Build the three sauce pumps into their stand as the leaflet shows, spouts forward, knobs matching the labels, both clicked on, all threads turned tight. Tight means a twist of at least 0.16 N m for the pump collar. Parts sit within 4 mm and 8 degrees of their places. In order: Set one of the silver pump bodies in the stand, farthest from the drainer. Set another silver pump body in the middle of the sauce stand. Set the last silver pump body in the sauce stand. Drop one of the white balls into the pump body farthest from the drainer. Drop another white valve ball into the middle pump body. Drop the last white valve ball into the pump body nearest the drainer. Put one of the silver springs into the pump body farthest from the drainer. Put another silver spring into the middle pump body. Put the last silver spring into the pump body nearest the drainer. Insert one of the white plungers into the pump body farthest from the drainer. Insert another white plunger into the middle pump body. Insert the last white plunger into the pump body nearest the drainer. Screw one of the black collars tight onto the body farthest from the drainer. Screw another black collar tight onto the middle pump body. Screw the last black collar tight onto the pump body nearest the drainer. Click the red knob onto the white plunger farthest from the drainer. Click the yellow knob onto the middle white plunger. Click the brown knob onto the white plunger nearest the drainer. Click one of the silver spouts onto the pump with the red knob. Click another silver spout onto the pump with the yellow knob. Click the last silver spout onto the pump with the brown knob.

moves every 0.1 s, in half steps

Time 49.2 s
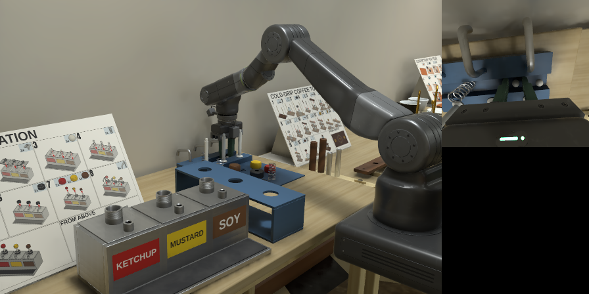C516 R502622640500600500571500570018e539518567

hold
R502498499
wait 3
R500478497
R500456497
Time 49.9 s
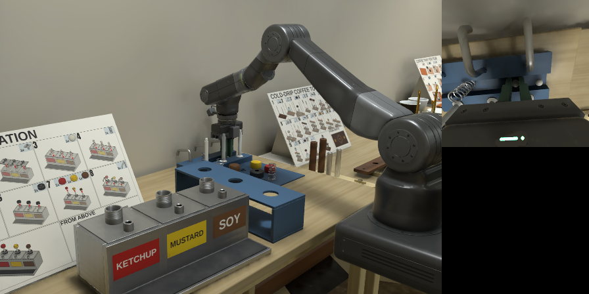C516 R502621640500600500571500570015e539517567

R502424499
R500400497
R497388487
R495392471
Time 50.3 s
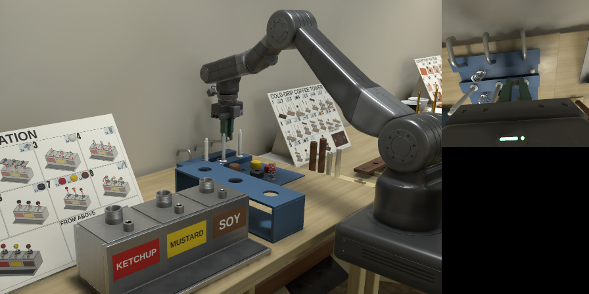C516 R502602639500600500571500570015e543507563

R491402452
R486412433
R484428417
R481440406
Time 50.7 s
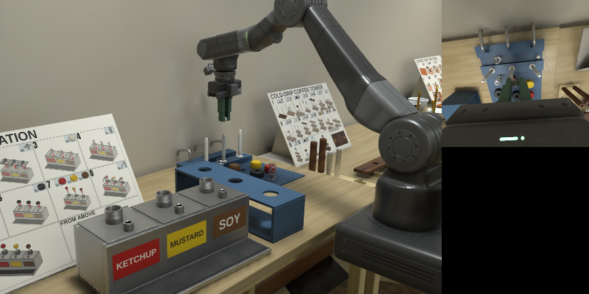C516 R499583626500600501571500570015e545493551

R479452400
R478460396
R479468393
R477474391
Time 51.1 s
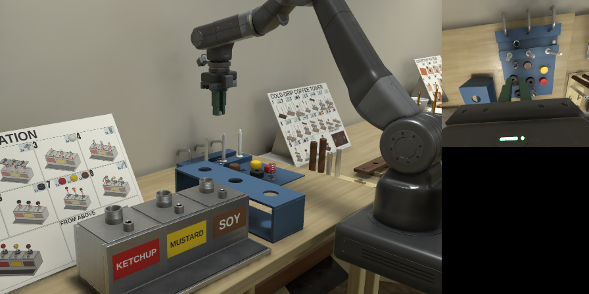C516 R494574604500600501571500570015e548481536

R477480391
R477484391
R479488390
R478490389
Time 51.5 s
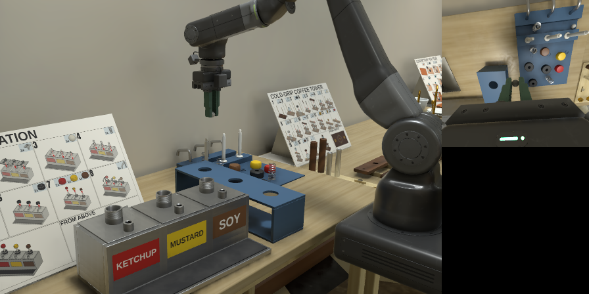C516 R489571580500600501571499570015e551473522

R478492389
R478496389
R479498390
R477500391
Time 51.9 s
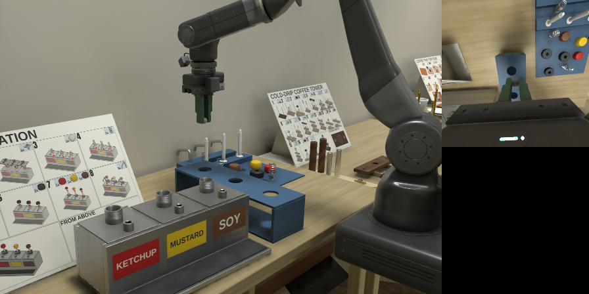C516 R484570556500600501571499570015e553469510

R477504391
R479506390
R479506390
R479506390
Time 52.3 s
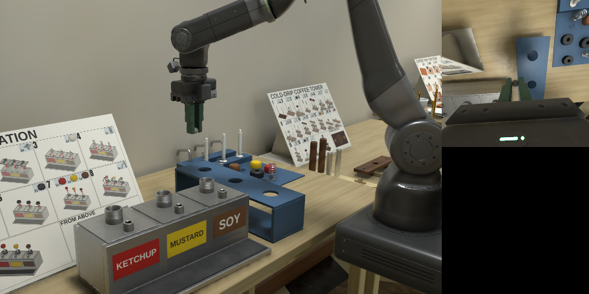C516 R479571533500600501571499570015e553467501

R479508390
R479512390
R479514393
R479516393
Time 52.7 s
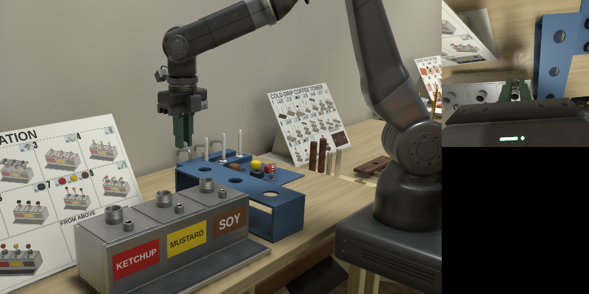C516 R474574512500600501571499570015e551468492

R479518393
R479520393
R480524395
R480526402
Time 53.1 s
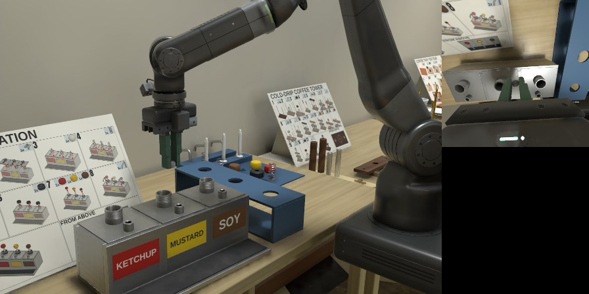C516 R469579486500600501571499570015e547471482

R487526427
R493524455
R497512480
hold
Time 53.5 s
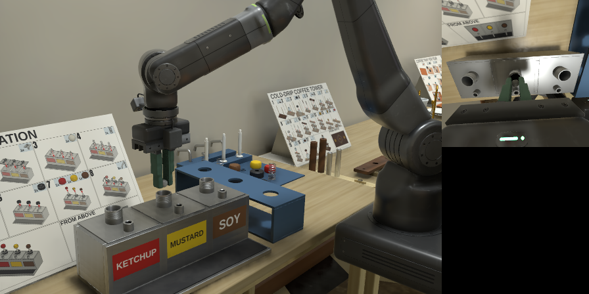C516 R466584474500600500571499570015e543474477

R501498502
hold
hold
R503498500
R504498502
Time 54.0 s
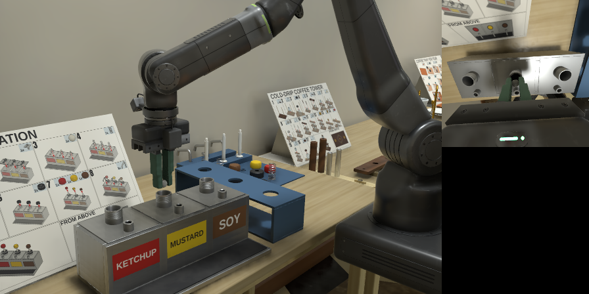C516 R466584474500600500571500570015e543474477

R505498504
hold
hold
hold
R500502500
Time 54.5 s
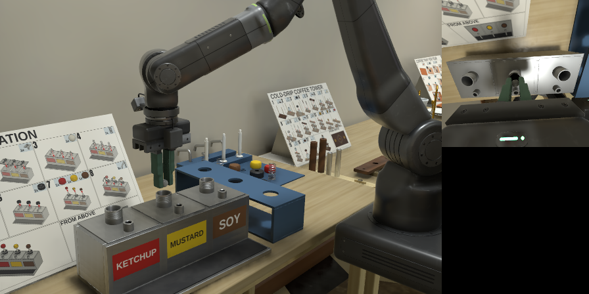C516 R467584475500600500571500570015e543473477

R500506500
R501512502
R503516500500500500517
R503512500
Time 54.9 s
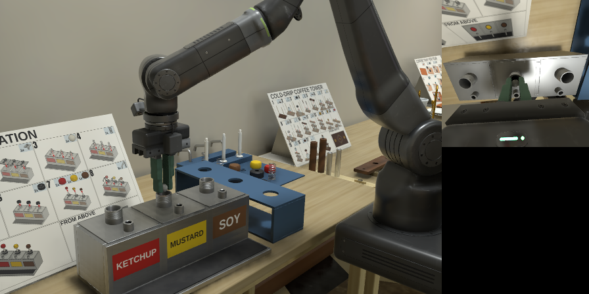C516 R466587475500600500571500570015e542474477

hold
hold
hold
hold
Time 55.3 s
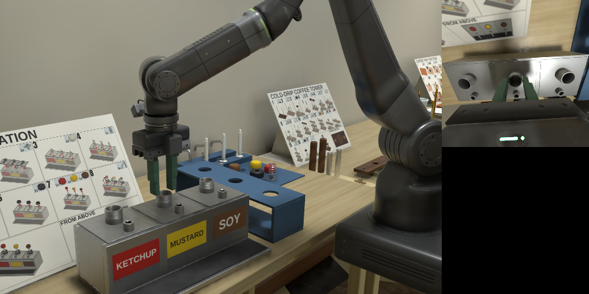C516 R466587475500600500571500570032e542474477

hold
hold
R501478502
R500460507
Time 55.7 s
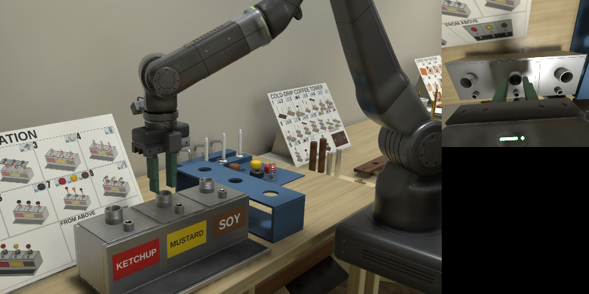C516 R466584475500600500571500570032e542474477

R493456543
R483466581
R480478606
R482488612
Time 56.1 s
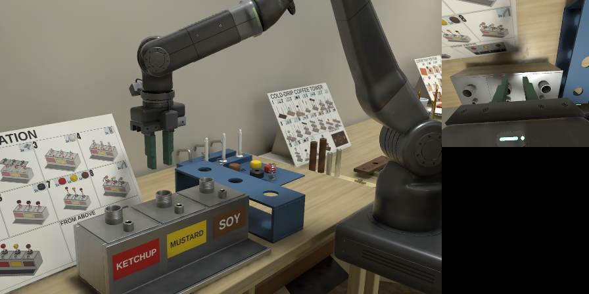C516 R463578489500600500571500570032e543473484

R485494612
R488496613
R492498614
R495498615
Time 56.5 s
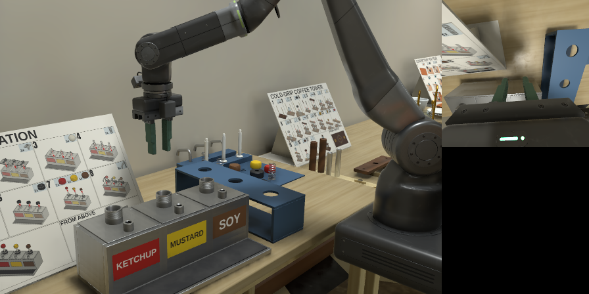C516 R460578517500600500571500570032e539475494

R499500614
R503502613
R508504612
R511502613
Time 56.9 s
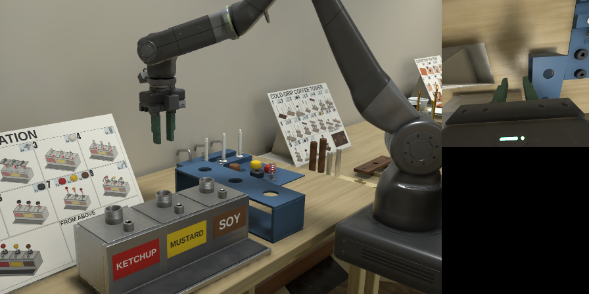C516 R460578541500600500571500570032e536478505

R515504612
R519504611
R524506610
R527508611
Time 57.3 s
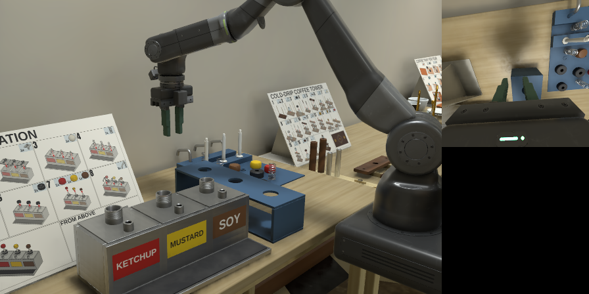C516 R463580563500600500571500570032e535482517

R531508610
R537508608
R540508605
R543510606
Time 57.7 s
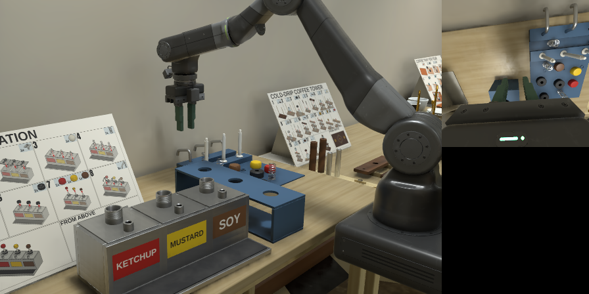C516 R472582589500600500571500570032e535487530

R546512603
R551514600
R555514599
R557514598
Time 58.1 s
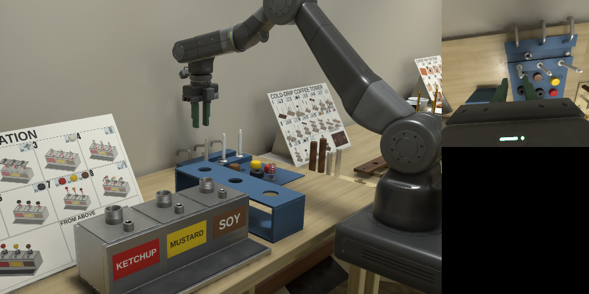C516 R481585608500600500571500570032e537493542

R560516595
R562516591
R565520589
R567522587
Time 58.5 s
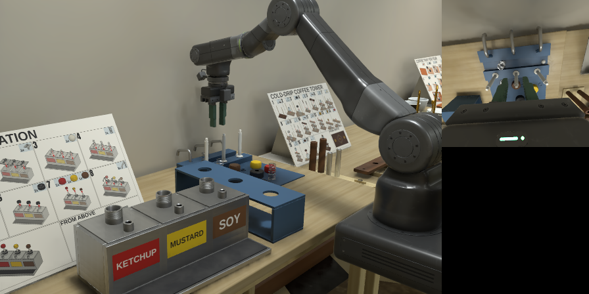C516 R494589628500600500571500570032e541499554

R570526585
R569532581
R561548567
R549562551
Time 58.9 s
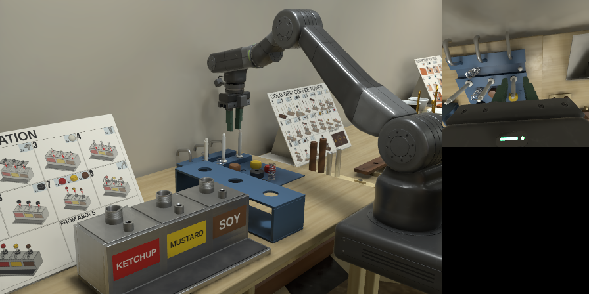C516 R509597646500600500571500570032e546508566

R528560527
R508548507
R500526497
hold
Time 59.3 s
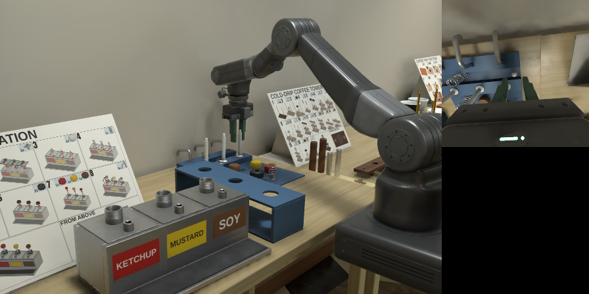C516 R512608649500600500571500570032e546514570

hold
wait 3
R498498497
hold
R499498496
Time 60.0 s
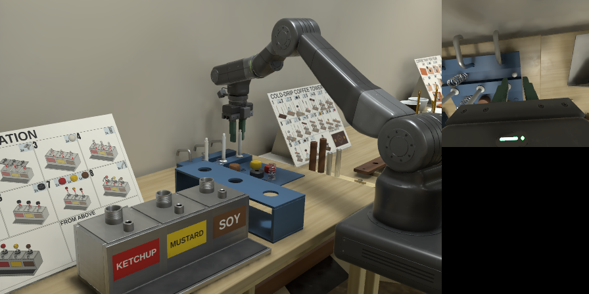C516 R512607649500600500571500570032e546514570

hold
hold
hold
R499516496
R499534496
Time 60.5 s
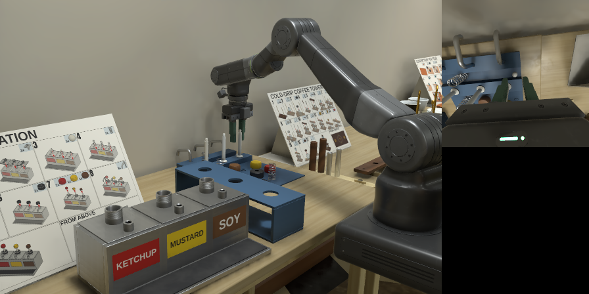C516 R512609649500600500571500570032e546514570

R498554497
R498560497
R500548497
R500530497
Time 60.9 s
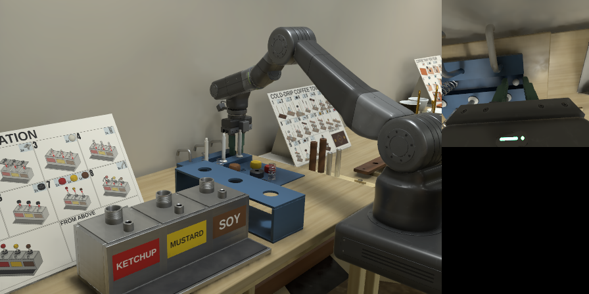C516 R511620649500600500571500570032e544520572

R500512497
R500504497
hold
R502498499500500500479
hold
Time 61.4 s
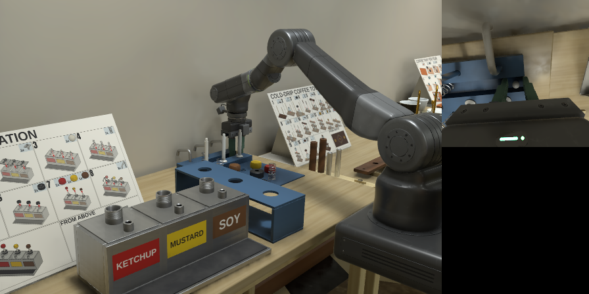C516 R511622649500600500571500570032e544521573

hold
hold
hold
hold
R500478497
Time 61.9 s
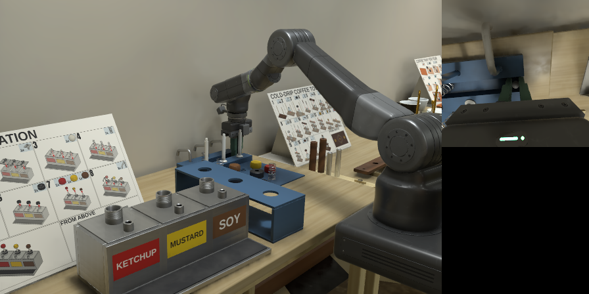C516 R511622649500600500571500570014e544521573

R500454497
R500424497
R500400497
R500386497
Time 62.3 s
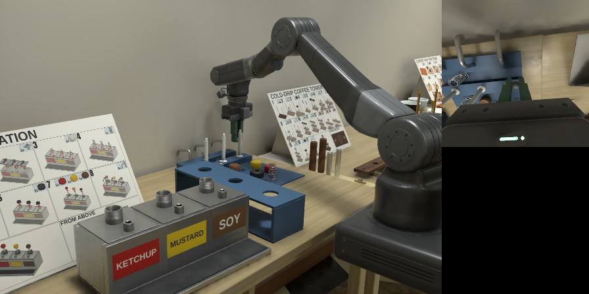C516 R511604649500600500571500570014e546513570

R500388493
R496398468
R491410442
R487426417
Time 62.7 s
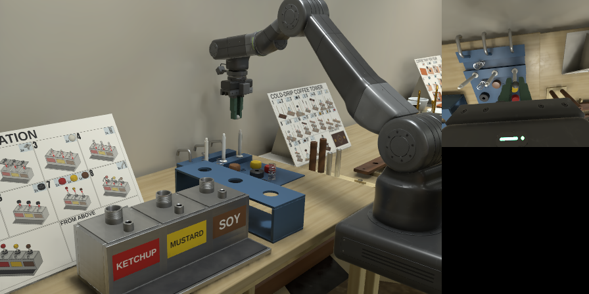C516 R510586642500600500571500570014e549501562

R486444403
R484460394
R485468391
R485476391
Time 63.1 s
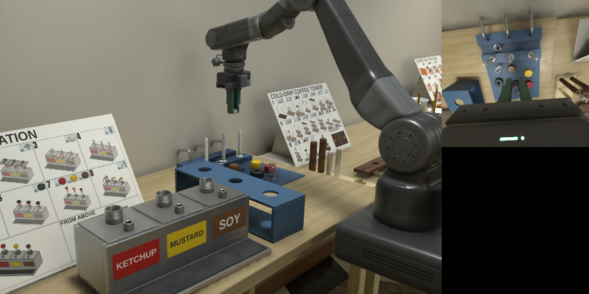C516 R506576618500600501571499570014e551485546

R485480388
R485486388
R484488387
R482492388
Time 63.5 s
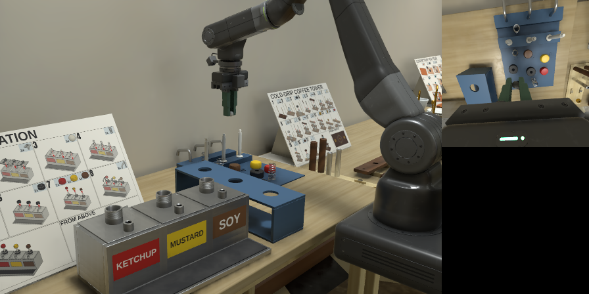C516 R503573594500600501571499570014e555475531

R485494388
R485496388498500501500
R485496388
R483500389
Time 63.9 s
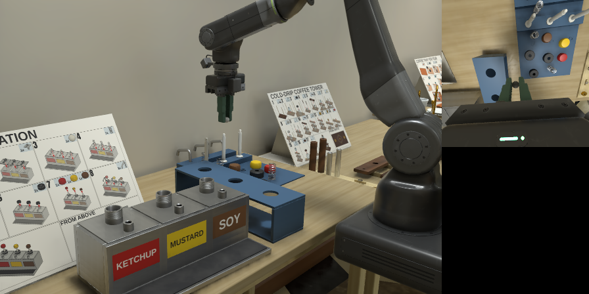C516 R499573573500600500571500570014e558468517

R485502388
R485504388
R485504388
R483506389
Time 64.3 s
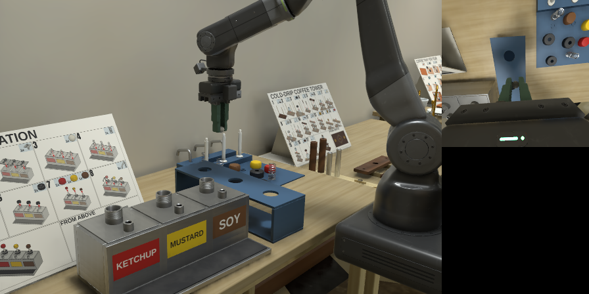C516 R496574549500600500571500570014e561465506

R485508388
R485510388
R485512388
R485514391
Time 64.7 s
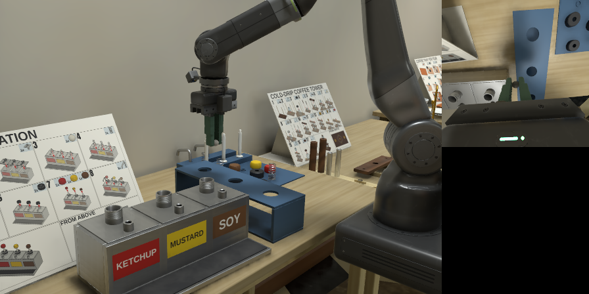C516 R492576525500600500571500570014e562463497

R485516391
R486520393
R486524400
R490526424
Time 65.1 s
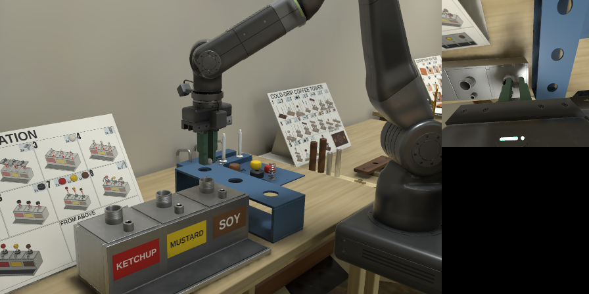C516 R488581500500600500571500570014e560464489

R494522452
R497512480
hold
hold
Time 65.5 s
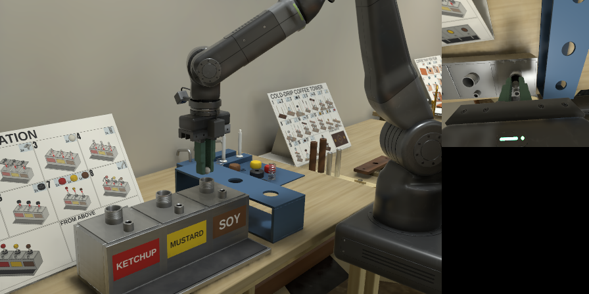C516 R487584495500600500571500570014e557465487

R503498500
hold
R501502502
R500504503
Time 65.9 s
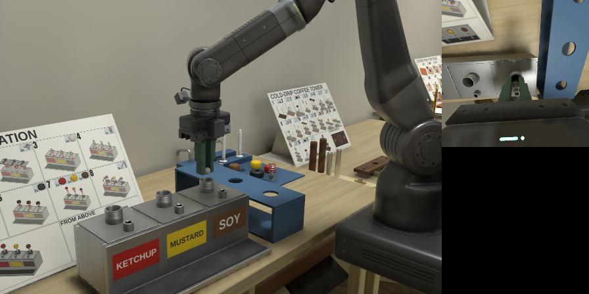C516 R487584495500600500571500570014e557465487

R501508502
R501514502
R503514500500500500518
R503508500
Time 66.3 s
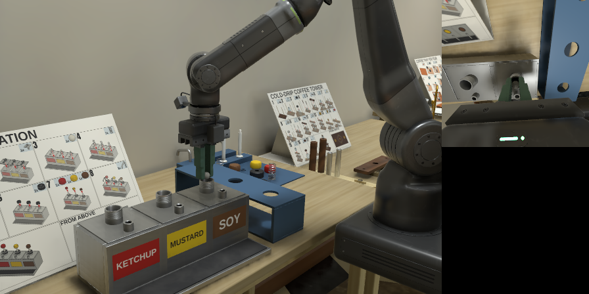C516 R487587495500600500571500570016e555466486

hold
hold
hold
hold
